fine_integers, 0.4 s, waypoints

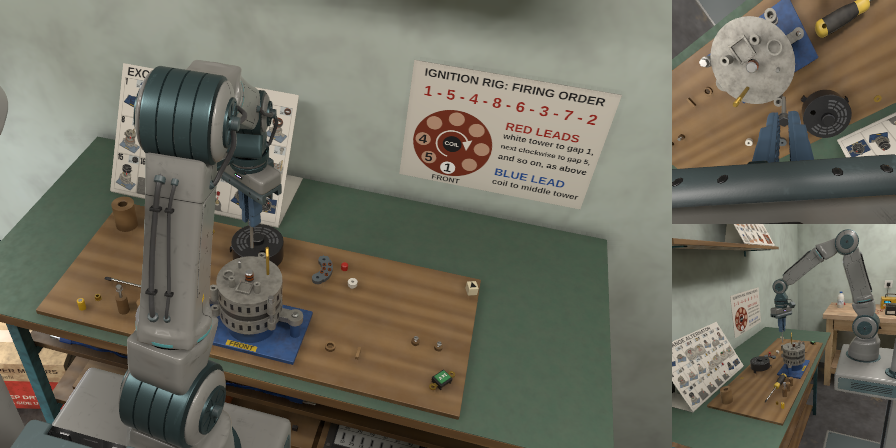R 473 45 244, 0 0 -100, 45 89 0, 9. Base. Camera -416 -314 1087, 73 17 -67, 26 -96 4
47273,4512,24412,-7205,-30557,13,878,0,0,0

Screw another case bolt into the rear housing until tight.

47972,3047,23022,-5157,-30954,-10,0,1,1,-1
